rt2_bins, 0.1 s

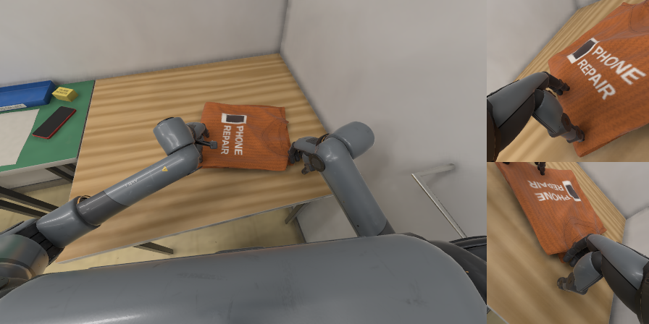R 401 -223 24, -15 -4 -99, 93 33 -15, 35, tips 17 21 123, 26 72 125, 6 72 124, -15 72 121. L 509 98 21, 0 1 -100, -99 12 0, 91, tips 17 6 123, 29 -101 125, 6 -103 124, -18 -102 121. Base. Camera 115 -7 564, 50 -5 -86, -10 -99 0

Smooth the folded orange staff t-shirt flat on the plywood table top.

0 127 127 128 128 128 128 162 128 128 128 128 128 128 128 128 128 128 128 128 128 128 128 128 128 128 19 128 128 128 128 128 128 128 128 128 128 128 128 128 128 128
